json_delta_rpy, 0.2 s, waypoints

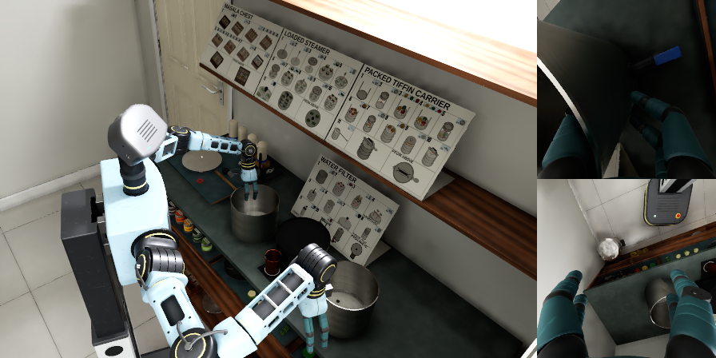R 389 -426 389, 0 0 -100, 0 100 0, 112, tips 19 -66 131, 19 66 131, -19 66 131, -19 -66 131. L 514 394 94, -3 -27 -96, 9 96 -28, 9, tips 19 12 131, 19 -13 131, -19 -15 131, -19 12 131. Base. Camera 56 -949 1317, 29 73 -62, 94 -34 5

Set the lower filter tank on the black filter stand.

{"right": {"rotation": {"roll": 0.0, "pitch": -0.1, "yaw": 0.0}}, "left": {"grip": 0.00, "thumb": {"thumb_x": 0.0, "thumb_y": -5.0, "thumb_z": 0.0}, "index": {"index_x": 0.0, "index_y": 5.0, "index_z": 0.0}, "middle": {"middle_x": 0.0, "middle_y": 4.0, "middle_z": 0.0}, "ring": {"ring_x": 0.0, "ring_y": -5.0, "ring_z": 0.0}}, "base": {"forward": -0.1, "left": -0.1, "turn_left": 0.0}}
